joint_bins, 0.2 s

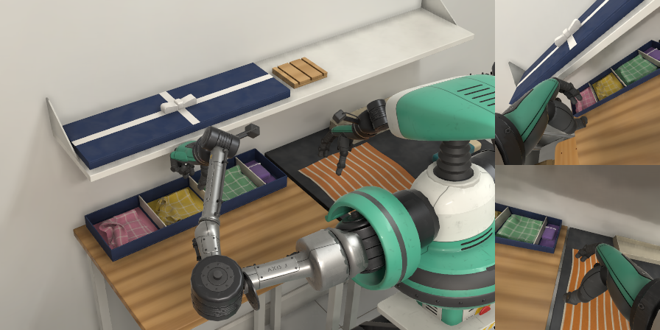R joints 115 49 -118 114 -122 52 -79, 533 -106 901, 0 34 -94, 97 -24 -9, 81, tips 15 -2 124, 24 95 125, 6 95 125, -10 40 66, -21 39 60. L joints 64 81 -39 121 65 -74 42, 509 329 1046, 12 2 -99, -99 -6 -13, 35, tips 15 -22 124, 24 -72 125, 6 -72 125, -10 -40 66, -21 -39 59. Torso joints 228. Base. Camera -701 983 2119, 67 -44 -60, -55 -83 0

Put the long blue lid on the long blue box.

128 128 128 128 128 128 128 216 128 128 128 128 128 128 128 128 128 128 128 128 128 128 128 165 97 126 113 133 91 119 94 128 128 128 128 128 128 128 128 128 128 128 128 128 128 128 128 128 128 128
